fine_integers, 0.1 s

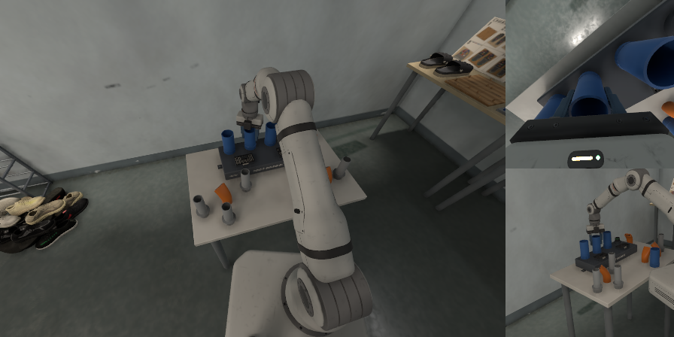R 685 211 122, -1 0 -100, -21 -98 0, 54. Base. Camera -1 155 753, 62 4 -79, 6 -100 0
68538,21056,12174,-31206,3281,164,5391,0,0,0

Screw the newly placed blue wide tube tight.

68551,21054,12154,-29430,10817,148,5073,9,1,0
